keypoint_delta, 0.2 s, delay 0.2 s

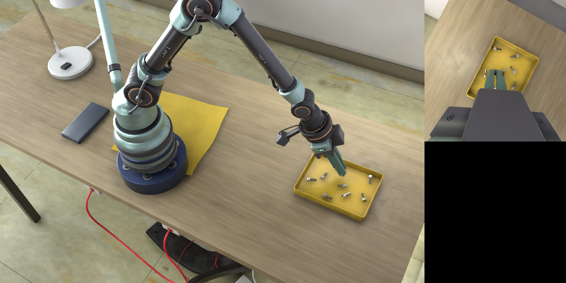R 197 935 649, 40 91 -7, -16 0 -99, 4. Camera 980, -8 78 63, 99 11 0

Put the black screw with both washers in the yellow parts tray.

R500504500500499495501499504
